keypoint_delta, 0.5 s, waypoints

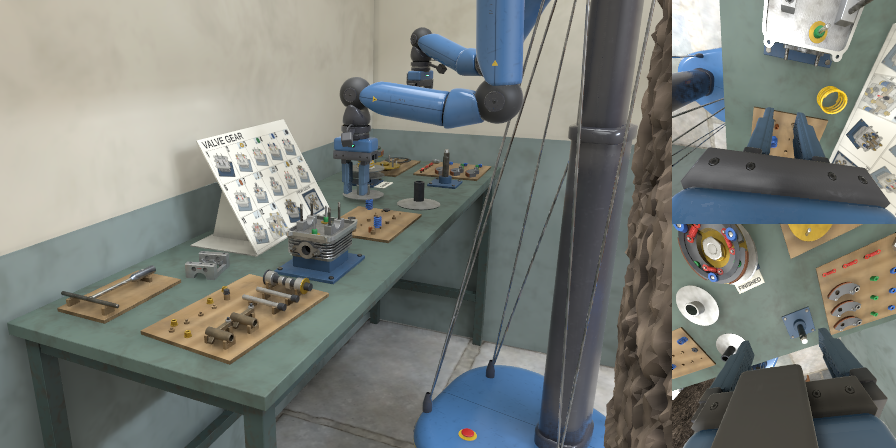R 284 219 2035, 0 100 0, 60 0 80, 94. L 45 339 1373, 0 100 -1, -90 0 43, 30. Base. Camera 484, 0 30 95, 100 0 0

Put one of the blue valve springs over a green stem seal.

R500500500 L559577617500499503500499503 B500500500
